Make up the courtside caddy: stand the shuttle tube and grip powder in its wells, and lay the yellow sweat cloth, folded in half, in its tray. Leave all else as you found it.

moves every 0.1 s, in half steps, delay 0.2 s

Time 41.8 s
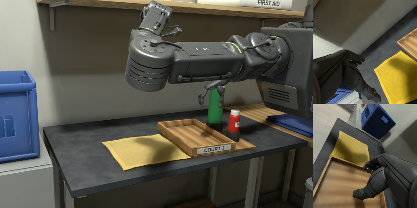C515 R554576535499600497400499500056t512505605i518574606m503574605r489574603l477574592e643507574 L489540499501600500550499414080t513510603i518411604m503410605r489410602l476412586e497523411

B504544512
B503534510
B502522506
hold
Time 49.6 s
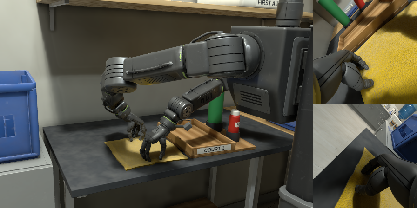C515 R503617497499600500408499461021t513524603i517554604m503563604r489558603l477574592e583548545 L484617543500600501412501453030t512479605i518442606m503431606r489461603l477459592e476539470

Rl500501500 Lt502477492i500514496m500508498
Rt501507498i500492498m500493499r500495500 Lt502476491i499515495m500509498
Rt501508497i500491497m500493499r500495500 Lt502484494r500497500
Rt501509497i499490497m500494499 Li499510497l501500500
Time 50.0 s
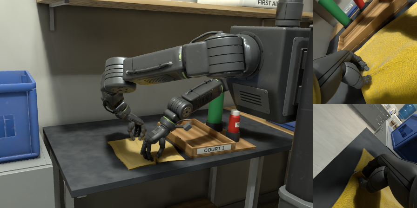C515 R503617497499600500408499461007t514532601i518549604m504556604r490552603l477574592e583548545 L484617543500600501412501453010t513465601i518447604m503437604r489446602l476444592e476540470

Ri499489497m500495500r500497499 Lm500503500r500501500
Rt501510497r500497499 Lt502488495i500511497l500502500
Rt501511496i500488497m500497500r500497500 Lm500503500r500502500
Rt501512495i500488496m500497499r500497500 Li500512497
Rt501513495i499487496m500496499r500497500
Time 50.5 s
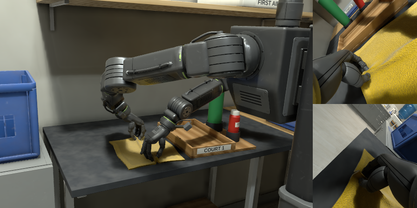C515 R503617497499600500408499461004t514532602i517548604m504550604r490548602l477574592e583548545 L484617543500600501412501453008t513464602i517447605m503440604r489446602l477445592e476540470

Rr500497500 Lt501487494m500503499l500501500
Li499512496r500501500
Rt501514494i500486495m500497499r500498500
Lm500502500
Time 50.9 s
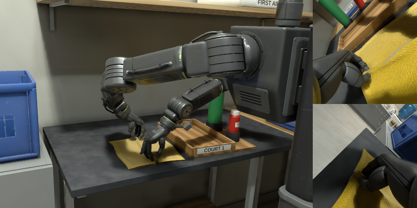C515 R503617497499600500408499461002t513532602i517548605m504547603r489544603l476574592e583548545 L484617543500600501412501453007t514464602i518448605m503442604r489448602l476446592e476540470

Rr500498499
Rt501515494i499486495 Li499513496l500501500
Lt502486494
R507502499m500497500r500499500 L501500498
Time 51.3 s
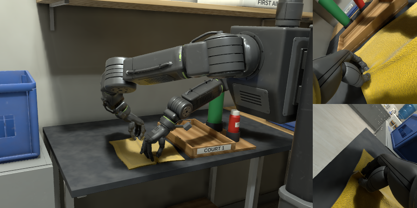C515 R503616497499600500408499461001t514532603i519547606m504546603r489543602l476574592e583548545 L484617543501600501412501453006t513464602i517448605m503442604r489448602l476447592e476540470

Rt501516493i498486494e505512498 Li500513496r500501501
R505502498r500498500 L501498498t502485494m500502500
R505502498i497485494m500497499 Lr500501500l500501500
L501500498i499514495
Li499515495m500503499r500501500
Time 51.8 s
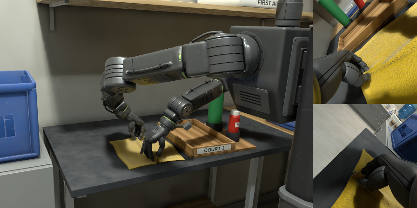C515 R503616497500600500408499461001t514532603i519546606m503545604r489542602l476574592e584549545 L484617543500600500412501453006t514464602i518448605m503443604r489449602l476447592e476539470

Rt501517493 Lt502485493l501501500
Rt502517493i499485494r500499500 Lr500501500
Rm500497499
R504502500i499484494 L501500498
R504496500 L501494498
R504488500t502518493m501496499r500498500 L501486498
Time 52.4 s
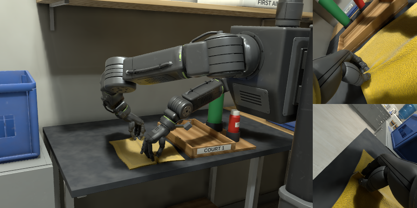C515 R503616497500600500408499461001t513532603i517546606m503545604r489541602l476574592e584549545 L484617543500600500412501453005t514464603i518448606m503444604r489450602l477449592e476539470

R504476500i502484494 L503474499
R503466499 L503462499
R503448499t504519492i502483494 L503446499t501484492i499515495l500501500e488466496
R503438499m500495498r500499499 L503436499r500501500e488458493
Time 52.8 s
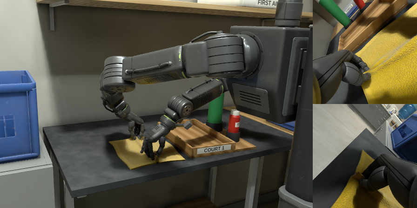C515 R503614497500600500408500461001t511532604i514546606m503545604r489540603l476574592e584548546 L484615543500600500412500453005t514464603i518448606m503444604r489451602l477449592e475537469

R503436499t503520491 L503434499
R503444499 L503442499m500503499
R504462497t501522491i496484493m501495498 L503460499
hold
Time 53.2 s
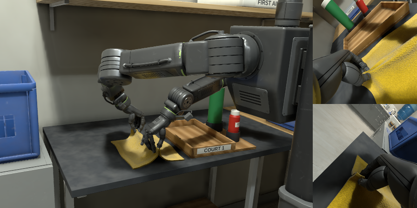C515 R503607497500600500408500461000t514531604i520544606m503544604r489539602l476574592e584544547 L484607543500600501412500453005t513464603i518448606m503444604r489451602l477450592e473533467

R503490499 L503490499t502483492
hold
hold
hold
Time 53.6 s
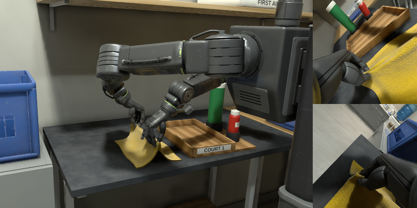C515 R503602497500600500408500461000t514532604i521544606m504544605r489539602l476574592e584541548 L484602543500600500412500453005t513464603i518448606m503445604r489451602l477450592e472530466

R504474497 L503474499
R505446498 L503446499
R504408500 L503406499i499516494
R510380503501500498500 L506378501e489436487
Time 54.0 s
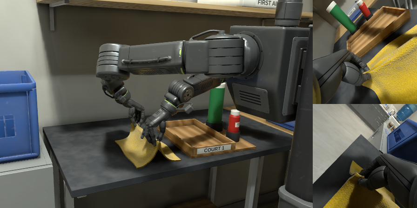C515 R503600497500600500408500461000t514532604i521544606m504544605r489539602l476574592e584540549 L484600543500600500412500453004t513464603i518448606m503445604r489451602l477450592e472528466

R523364512500498496500e513416527 L518364510501500503500e496426495
R541366525e532412538 L534366521
R570396547501496494500 L563394543500500504500
R595432565502498492500 L589428562500502504500e530460557
